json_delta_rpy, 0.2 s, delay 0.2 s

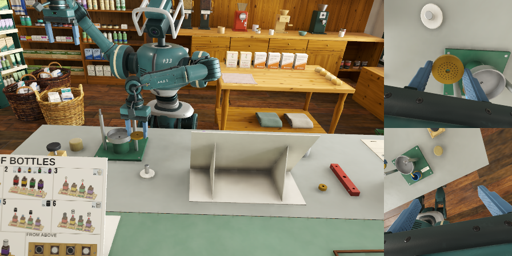R 373 -303 464, 0 0 -100, 0 -100 0, 110. L 480 46 136, 0 0 -100, 5 -100 0, 58. Base. Camera 1364 476 688, -86 -19 -47, -24 97 3

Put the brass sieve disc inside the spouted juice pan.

{"left": {"position": {"x": -11.8, "y": -32.2, "z": 3.6}, "rotation": {"roll": 0.1, "pitch": 0.4, "yaw": 2.7}, "grip": 0.44}}
